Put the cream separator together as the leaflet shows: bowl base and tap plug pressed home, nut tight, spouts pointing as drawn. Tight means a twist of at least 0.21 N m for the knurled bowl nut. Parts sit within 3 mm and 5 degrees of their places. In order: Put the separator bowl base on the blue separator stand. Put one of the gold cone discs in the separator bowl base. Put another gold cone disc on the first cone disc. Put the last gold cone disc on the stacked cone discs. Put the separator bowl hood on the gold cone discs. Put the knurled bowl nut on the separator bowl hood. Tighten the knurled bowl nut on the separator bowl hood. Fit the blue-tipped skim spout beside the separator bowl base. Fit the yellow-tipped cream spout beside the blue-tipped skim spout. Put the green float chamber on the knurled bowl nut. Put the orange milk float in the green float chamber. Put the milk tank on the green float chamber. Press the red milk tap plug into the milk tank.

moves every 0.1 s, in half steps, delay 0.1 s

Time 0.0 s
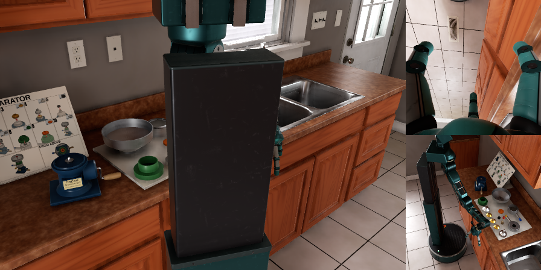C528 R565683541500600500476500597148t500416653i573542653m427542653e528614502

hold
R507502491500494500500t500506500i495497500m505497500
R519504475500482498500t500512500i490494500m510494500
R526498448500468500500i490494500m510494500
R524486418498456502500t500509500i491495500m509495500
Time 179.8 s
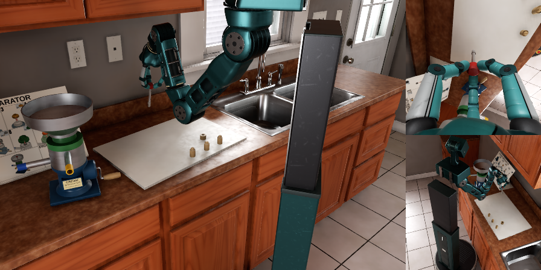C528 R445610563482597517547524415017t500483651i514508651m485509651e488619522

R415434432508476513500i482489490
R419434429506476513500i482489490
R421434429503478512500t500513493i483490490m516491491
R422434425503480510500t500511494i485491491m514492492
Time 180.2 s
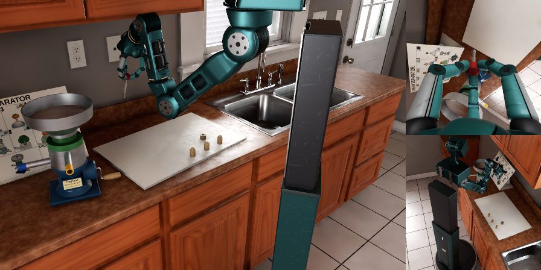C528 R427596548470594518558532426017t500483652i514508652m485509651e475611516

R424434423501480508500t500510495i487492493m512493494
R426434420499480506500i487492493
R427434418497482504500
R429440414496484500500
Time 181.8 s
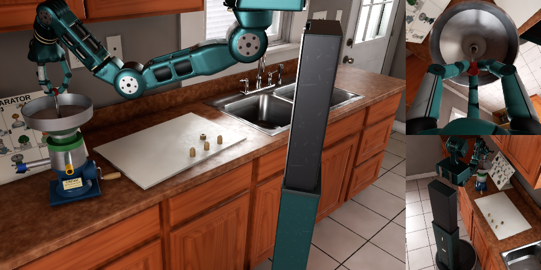C528 R387594497500600500583500444018t500483652i515508652m485509651e452582487

Rt500511495i486491492m513492493
Rt500513494i484490491m515491492
R506504501i484490491m515491492
R508510503i484490491m515491492
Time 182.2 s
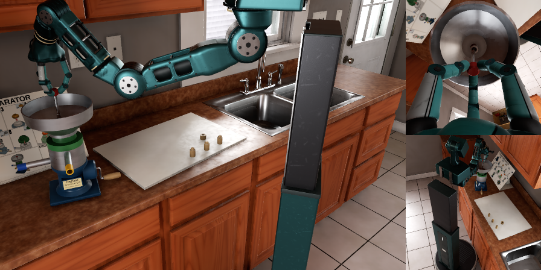C528 R387594497500600500583500444018t500483652i515508652m485509651e452582487

R508518503t500512494i485490491
R506524501i485490491m514491492
R504524501
R504524500
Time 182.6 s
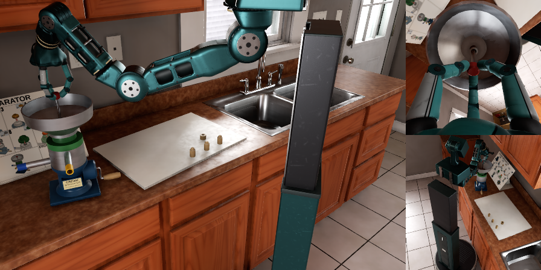C528 R387599498500600500583500444017t500483652i514508652m485509651e453585487

R506522499i484490491m515491492
R506522499t500515493i482488489m518489490
R504518501t500517491i479487486m521487488
R504522501t500519490i477486485m522487486
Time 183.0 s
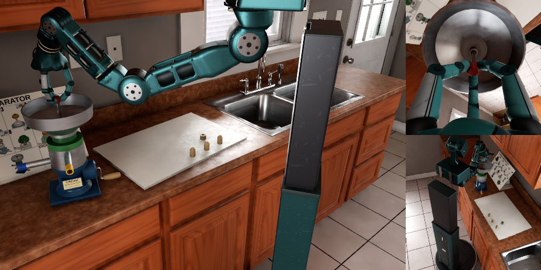C528 R387601498499600500583501444017t500483651i514508651m485509651e454587487

R504526500i477486485
R504530500i477486485m522486486
R502526500t500519490i477486485
R502526500i476486484m524486485
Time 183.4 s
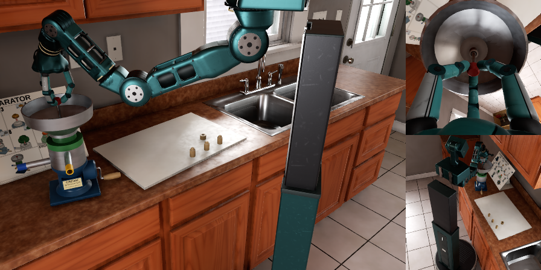C528 R388602498498600500583502444017t500484651i514508651m485509651e455589487

R502528500t500519489i475486483m524486484
Rt500520489
R502522500i474485482m525485483
R502512500t500523487i472484479m528484480
R502506502t500524486i470483478m529483479
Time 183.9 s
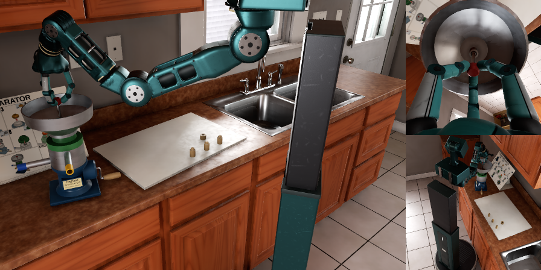C528 R388602497498600500583501444016t500484651i514508651m485509650e455589487

R502500502
R504496501
R504494500
Rt500520489i474485482m525485483
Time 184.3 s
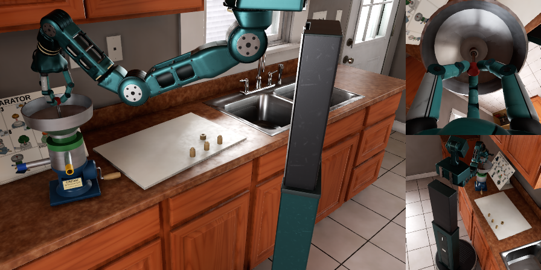C528 R387602498500600500583500444016t500484651i514508651m485509651e454588487

Rt500518491i477487485m523487486
Rt500520489i474485482m525485483
Rt500523487i472484479m528484480
Rt500520489i474485482m525485483
R506500501t500509496i488493494m512493494
R506502499t500499500i500500501m500500501
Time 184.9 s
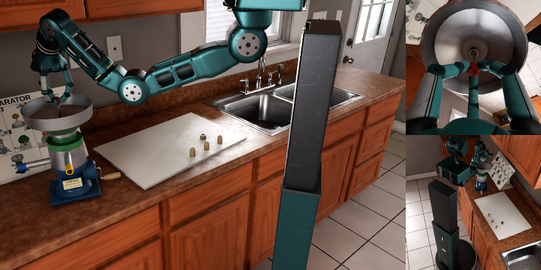C528 R387602498500600500583500444018t500483651i515508652m485509651e454588487

R506504499t500499500i501500500m499501500
Rt500498500i501501500m499501500
Rt500498499i501501499m498501499
Rt500497499i503502499m497502499
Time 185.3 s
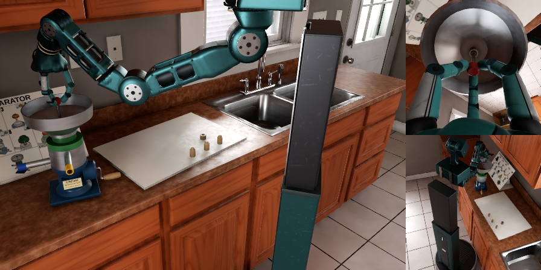C528 R387602497500600500583500444022t500480652i516509652m483510652e454588487

Rt500490500i511506500m490506500
R506500501t500490501i511507500m491505501
Rt500492501i508505501
R506494499
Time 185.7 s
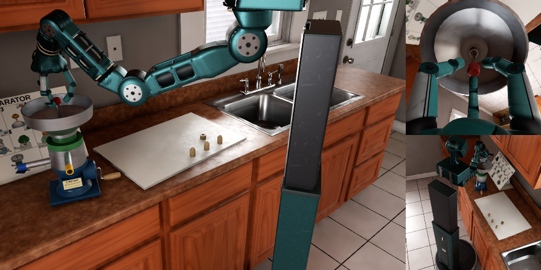C528 R387602497500600500583500444044t500470652i527515652m474515652e454588487

R507468495t500493501i505503501m494503501
R514442482502500504500t500488500i509505500m490506500
R532444448507498511500t500488500i510506500m490506500
R552464411512498519500
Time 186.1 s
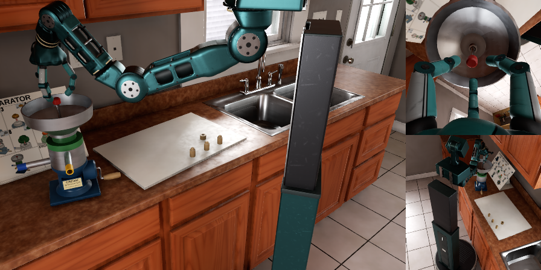C528 R389593493496600502583504445062t500460652i534519652m466519652e453585483

R567482389517498522500m496502500
R575488386517500522500
R580492393517500522500
R577492408515500522500
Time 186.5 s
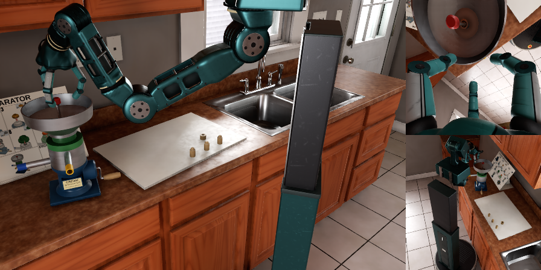C528 R403590471480597512581524447069t500457652i537522652m463521652e462596464

R562494434512500517500
R543496460509500509500
R523500487504500503500
hold
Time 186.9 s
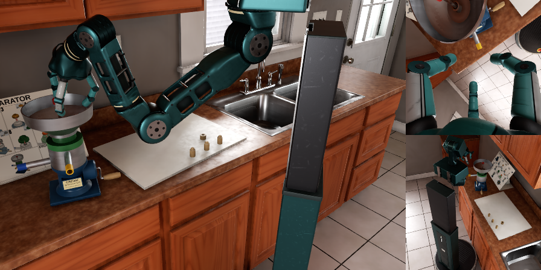C528 R412589459471594519579535449070t500457652i537522652m463521652e469601455

hold
hold
hold
hold
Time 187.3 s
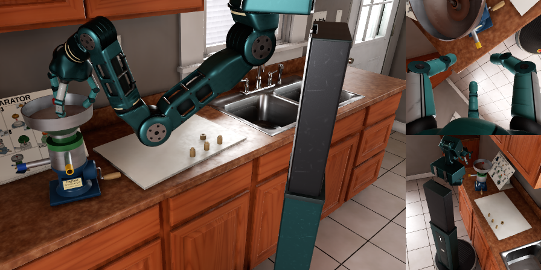C528 R412589461471594519579534449070t500457652i537522652m463521652e468601458

hold
hold
hold
hold
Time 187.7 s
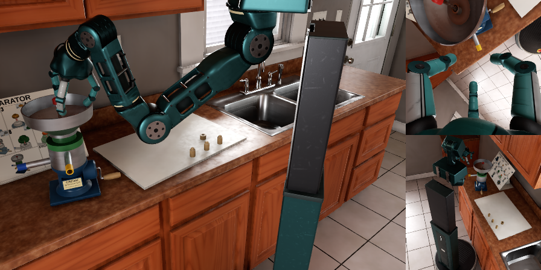C528 R411589462472594518579534449070t500457652i537522652m463521652e468601457

hold
hold
hold
hold
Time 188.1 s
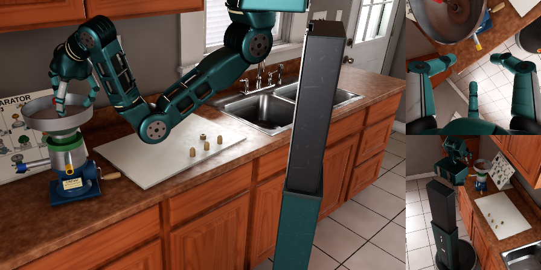C528 R411589461472594518579534449070t500457652i537522652m463521652e468601456

hold
hold
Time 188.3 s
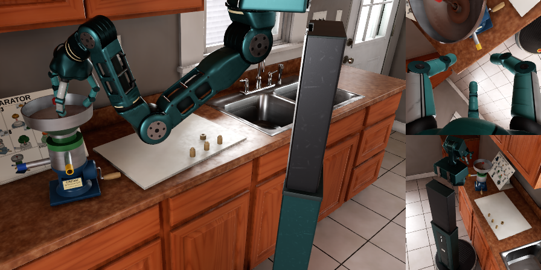C528 R412589461471594519579534449070t500457652i537522652m463521652e469601455

R504500503
done
